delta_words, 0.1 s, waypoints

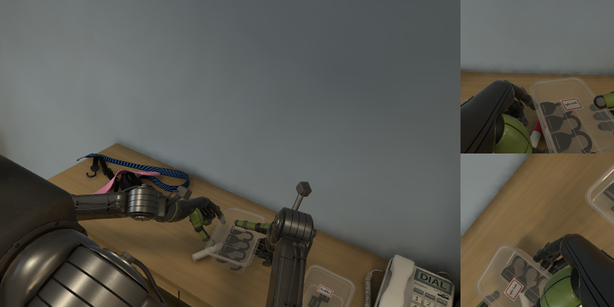R 96 641 650, -65 47 60, 65 75 11, 79, tips 15 -12 123, 21 85 128, 4 78 125, -13 76 123, -28 104 102. L 5 666 689, 64 75 -17, -32 5 -95, 41, tips 13 -9 125, 15 -85 125, 7 -43 72, -10 -41 64, -22 -39 58. Camera 1535, 3 53 85, 100 -6 0

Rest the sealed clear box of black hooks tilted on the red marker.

R left 20 down 4 away 3 tipaway 3 tipleft 2 close 1t500500500i500500501m500497499r500498500 L left 18 up 1 away 1 tipaway 2 tipleft 2 close 1t502500500i500500500m500500499r500500500l500500500
